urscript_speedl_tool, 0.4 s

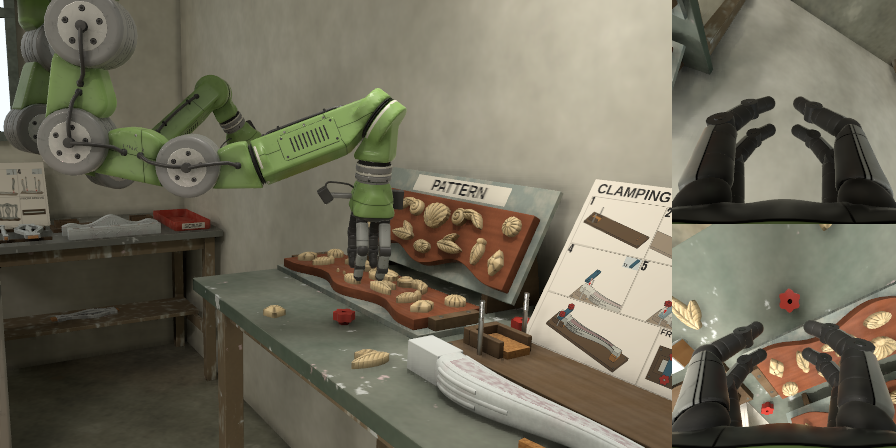R 57 262 1087, -4 99 10, -12 -11 99, 44, tips 18 -30 147, 18 30 146, -18 30 147, -18 -30 147. L -183 165 1705, 45 80 40, -78 13 61, 19, tips 19 17 147, 18 -18 147, -18 -18 147, -18 17 147. Base. Camera 371, 0 17 99, 100 -2 0

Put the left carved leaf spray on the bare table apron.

speedl(in_tool([0.048, -0.254, 0.031, 0.21, -0.01, -0.98]), a=5) # right
rq_move(166) # right
set_thumb([0.000, 0.000, 0.000]) # right
set_index([0.000, 0.000, 0.000]) # right
set_middle([0.000, 0.000, 0.000]) # right
set_ring([0.000, 0.000, 0.000]) # right
speedl(in_tool([0.000, 0.000, 0.000, 0.00, 0.00, 0.00]), a=5) # left
rq_move(215) # left
set_thumb([0.000, 0.000, 0.000]) # left
set_index([0.000, 0.000, 0.000]) # left
set_middle([0.000, 0.000, 0.000]) # left
set_ring([0.000, 0.000, 0.000]) # left
set_base([0.000, 0.000, 0.000])
